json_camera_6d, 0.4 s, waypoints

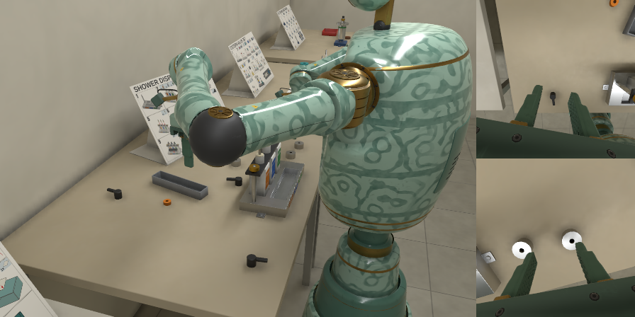R 218 -97 1656, -1 89 45, 42 -40 81, 58. L -99 -2 1029, 0 89 45, 52 -38 76, 39. Base. Camera 730, 0 -89 -45
{"right": {"position": [0.218, -0.097, 1.656], "rotation": [-0.909, -0.195, 0.369, 0.417, -0.404, 0.814], "gripper": 0.058}, "left": {"position": [-0.099, -0.002, 1.029], "rotation": [-0.856, -0.230, 0.463, 0.517, -0.385, 0.765], "gripper": 0.039}, "base": [0.000, 0.000, 0.000]}

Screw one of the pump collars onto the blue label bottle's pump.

{"right": {"position": [0.233, -0.076, 1.694], "rotation": [-0.951, -0.152, 0.270, 0.309, -0.425, 0.851], "gripper": 0.058}, "left": {"position": [-0.099, -0.002, 1.029], "rotation": [-0.856, -0.230, 0.463, 0.517, -0.384, 0.765], "gripper": 0.039}, "base": [0.000, 0.000, 0.000]}
